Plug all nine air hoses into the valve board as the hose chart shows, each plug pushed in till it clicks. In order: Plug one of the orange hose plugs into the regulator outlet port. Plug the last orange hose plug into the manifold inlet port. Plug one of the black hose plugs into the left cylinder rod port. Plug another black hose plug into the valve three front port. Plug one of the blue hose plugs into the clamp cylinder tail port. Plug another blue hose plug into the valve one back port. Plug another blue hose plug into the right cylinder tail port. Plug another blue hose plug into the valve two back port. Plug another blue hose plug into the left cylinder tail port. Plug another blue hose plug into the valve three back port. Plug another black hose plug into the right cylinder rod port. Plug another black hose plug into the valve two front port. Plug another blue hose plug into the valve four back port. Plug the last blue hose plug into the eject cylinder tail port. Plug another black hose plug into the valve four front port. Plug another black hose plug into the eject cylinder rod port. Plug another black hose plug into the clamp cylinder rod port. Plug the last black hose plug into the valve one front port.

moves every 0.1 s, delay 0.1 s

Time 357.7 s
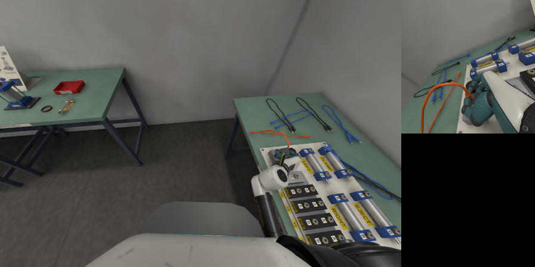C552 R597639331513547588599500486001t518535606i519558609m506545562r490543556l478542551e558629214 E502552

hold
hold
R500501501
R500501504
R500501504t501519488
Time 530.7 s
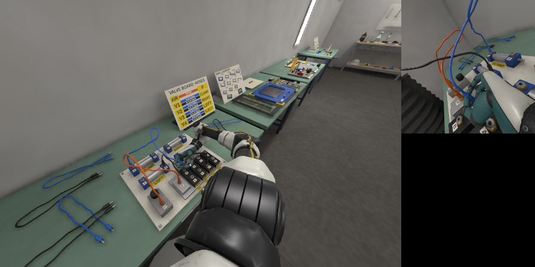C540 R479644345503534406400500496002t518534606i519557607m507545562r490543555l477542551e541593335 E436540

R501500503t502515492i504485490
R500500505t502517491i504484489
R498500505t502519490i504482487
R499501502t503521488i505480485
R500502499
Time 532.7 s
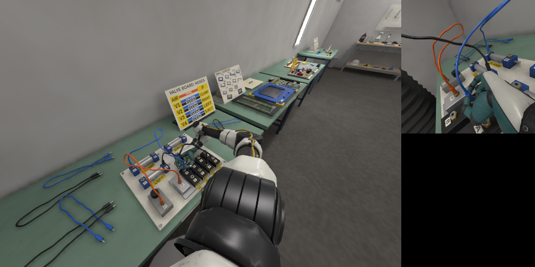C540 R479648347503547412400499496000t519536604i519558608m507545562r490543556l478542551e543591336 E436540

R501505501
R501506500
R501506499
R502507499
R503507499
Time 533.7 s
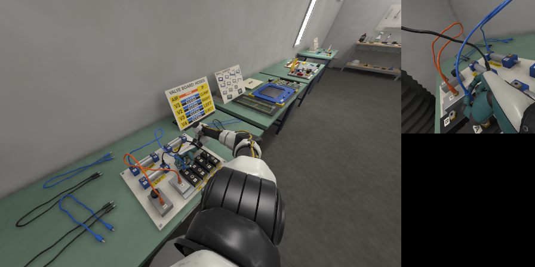C540 R479648348503547412400499496000t521537604i519558608m507545562r490543556l478542551e543592336 E436540

R502503500
hold
hold
R501501499t500510495i502488493
R499499499t501500500i500499500
Rt500498500i499502500
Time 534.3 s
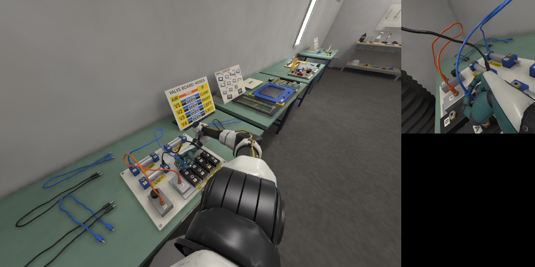C540 R479648347503547412400499497000t521536604i521558608m507545562r490543556l478542551e543591335 E436540

R499498498t499496500i497503499
R500497499t498493501i498507499m500499503r500499502l500499501
R499496502t497492502i498507499m500499507r500498506l501497503
R499492506t498496502i499504500m500498507r500499504l501498505
R499489512t498500501i499500500m500500506r500497504
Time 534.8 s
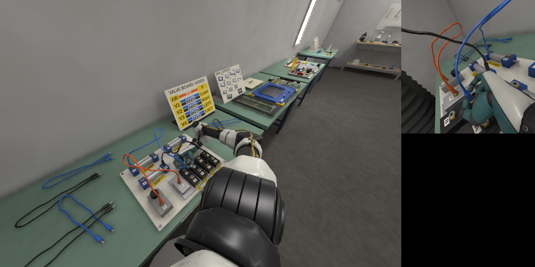C540 R479648347503547412400500497012t519528606i518566608m507544566r490542559l478540552e543591335 E436540

R499489524t499501500m500500505r500498504
R499491532l500500502
R498492531
R498493524r500500502l500500502
R499495512
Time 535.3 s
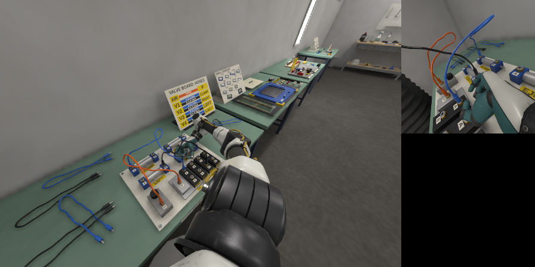C540 R478643361502547412400500497012t518528606i517566608m507543574r490540564l478539557e530594337 E436540

Rr500501501l501500502
hold
hold
hold
hold
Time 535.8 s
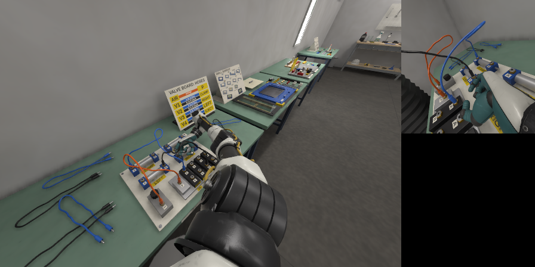C540 R478643365503547412400500497012t517528606i517566608m507543574r490540566l479539559e524594339 E436540

R500497497
hold
hold
hold
R502493505503503500500
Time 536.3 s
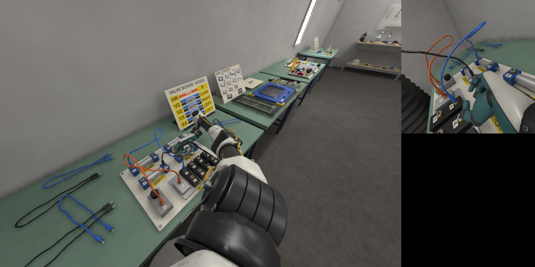C540 R478643364503547412400500497012t517528606i517566608m507543574r490540566l479539559e524594338 E436540

R503487514506505499500
R503479522507508499500
R503473526508509499500
R503469525508508499500
R502469522506506500500
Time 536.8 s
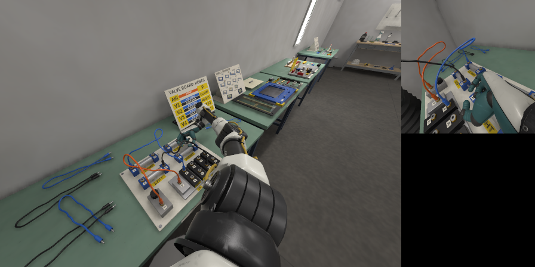C540 R479634376494557418400501508012t517528606i517566608m507543574r490540566l479539559e528587341 E436540

R501473516504504500500
R500480509502503500500
R500488503501502500500
R500494499
hold
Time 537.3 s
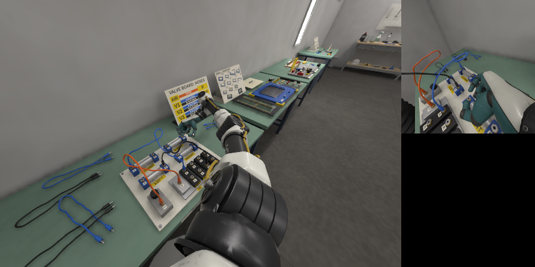C540 R480624383489561421401501515012t517528606i517566608m507543574r490540566l479539559e529581343 E436540

hold
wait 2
R500498496
R500499495
R500498496
hold
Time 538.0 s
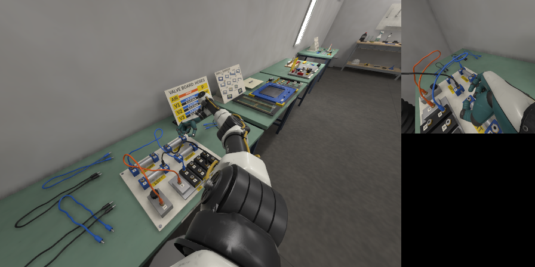C540 R479625383489561421401501515012t517528606i517566608m507543574r490540566l479539559e530581343 E436540

hold
R500498497
R500500497
R500507497e498509501
R500516497e499518501
R500523497e498525501
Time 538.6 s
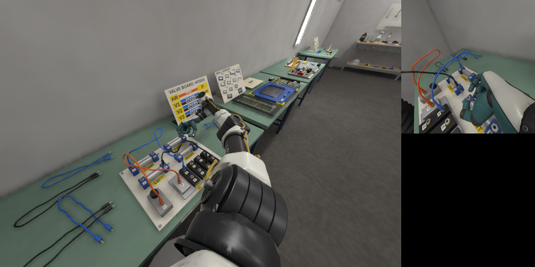C540 R480625383489561421401501515012t517528606i517566608m507543574r490540566l479539559e530580343 E436540

R500523498e497525501
R500524497e497524501
R500521497e498522501
R500514497e502518502
R500505497e503511502
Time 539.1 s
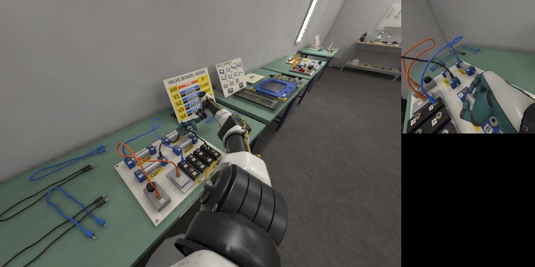C541 R482626381489561421401501515012t517528606i517566608m507543574r490540566l479539559e532579342 E436540

hold
hold
hold
hold
R499492503502501500500t500499500
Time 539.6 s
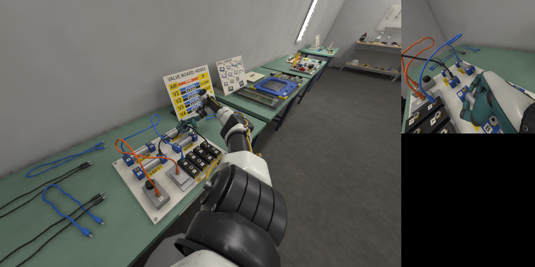C541 R483623381489561421401500515012t517528606i517566608m507543574r490540566l479539559e535579342 E436540

R497483510505503499500
R495474515507505499500
R493467519508506499500
R491459522509507499500
R488453523510507499500
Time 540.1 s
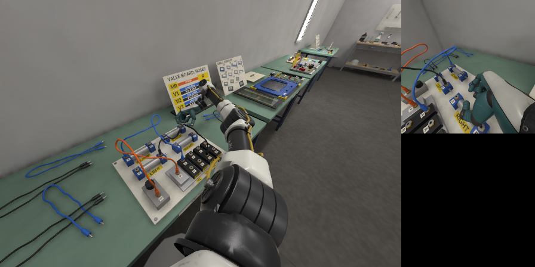C541 R480612390484569429402500522013t517527606i517566608m507543574r490540566l479539559e534574344 E436540

R485449521510507499500
R483447518509507500500
R483449514508506501500
R483451511506506502500
R484452510505507502500
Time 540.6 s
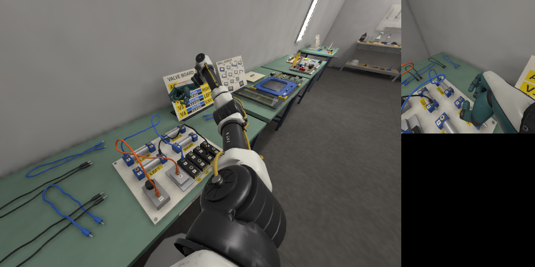C541 R472586402476579444406495533013t517527606i517566608m507543574r490540566l479539559e528567347 E436540

R484452509504508502500
R483454507503509501500
R482455507503510500500
R481459507503511497500
R479464507503513494500
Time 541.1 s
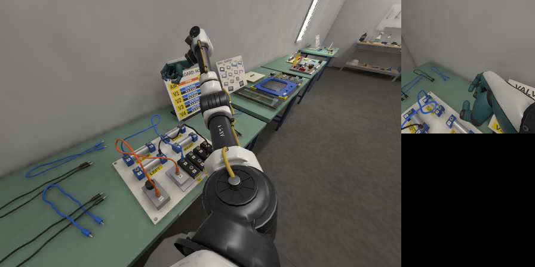C541 R462562409466582454413492548013t517527606i517566608m507543574r490540566l479539559e513559348 E436540

R476474506503515488500
R475484505504517483500
R474492503506518480500
R475497502509519478500
R477499501512520478500
